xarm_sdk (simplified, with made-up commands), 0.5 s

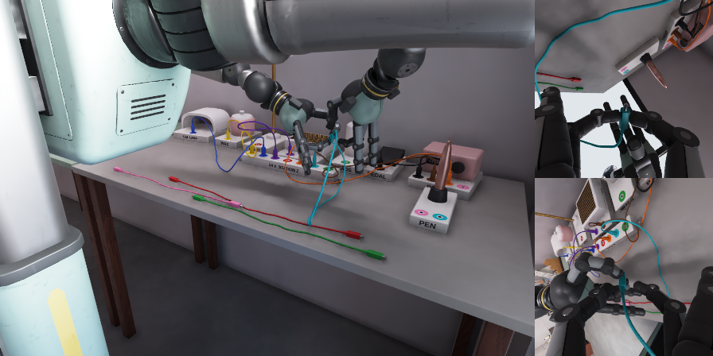R 469 -250 972, 34 57 -75, -21 -73 -65, 28, tips 0 -24 145, 23 102 129, 0 21 147, -23 103 129. L 483 -234 946, 1 -88 -47, 77 -29 57, 8, tips 0 15 129, 23 -92 138, 0 -11 131, -23 -91 138. Base. Camera -255 -529 1180, 77 50 -39, 54 -84 -1
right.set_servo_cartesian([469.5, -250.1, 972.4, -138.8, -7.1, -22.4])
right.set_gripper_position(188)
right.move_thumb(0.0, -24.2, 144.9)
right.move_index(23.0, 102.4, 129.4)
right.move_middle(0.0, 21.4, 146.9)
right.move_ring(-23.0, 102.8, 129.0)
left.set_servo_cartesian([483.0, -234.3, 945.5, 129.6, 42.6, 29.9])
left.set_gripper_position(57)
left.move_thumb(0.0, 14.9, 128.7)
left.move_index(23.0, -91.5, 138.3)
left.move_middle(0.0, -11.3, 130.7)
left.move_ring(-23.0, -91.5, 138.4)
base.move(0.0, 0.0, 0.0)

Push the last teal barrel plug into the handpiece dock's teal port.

right.set_servo_cartesian([470.8, -241.8, 962.5, -138.7, -7.4, -22.2])
right.set_gripper_position(59)
right.move_thumb(0.0, -15.1, 144.9)
right.move_index(23.0, 102.4, 129.3)
right.move_middle(0.0, 10.1, 146.9)
right.move_ring(-23.0, 102.2, 128.9)
left.set_servo_cartesian([482.9, -234.6, 945.6, 129.6, 42.6, 29.9])
left.set_gripper_position(0)
left.move_thumb(0.0, 12.4, 127.7)
left.move_index(23.0, -91.8, 138.3)
left.move_middle(0.0, -6.3, 128.3)
left.move_ring(-23.0, -92.1, 138.1)
base.move(0.1, 0.0, 0.0)
